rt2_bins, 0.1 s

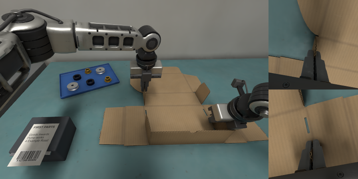R 444 -209 18, 38 9 -92, 22 -97 -1, 2. L 511 62 64, 8 1 -100, 25 -97 1, 2. Base. Head 12 42. Camera 121 18 408, 73 16 -67, 21 -98 0

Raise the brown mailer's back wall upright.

0 128 128 128 128 128 128 246 120 126 132 128 125 128 247 128 128 128 128 128
